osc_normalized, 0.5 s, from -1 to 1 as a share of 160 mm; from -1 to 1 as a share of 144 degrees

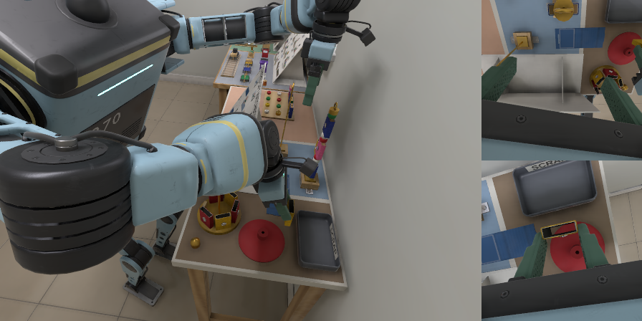R 564 -13 143, 42 10 -90, 23 -97 0, 41. L 541 216 334, 0 0 -100, 0 -100 0, 110. Base. Camera 571 -389 614, -24 69 -68, 93 37 5

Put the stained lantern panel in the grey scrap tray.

[0.386, 0.102, -0.258, 0.000, -0.001, 0.006, 0.26, 0.000, 0.000, 0.000, 0.000, 0.000, 0.000, -1.00, 0.000, 0.000, 0.000]
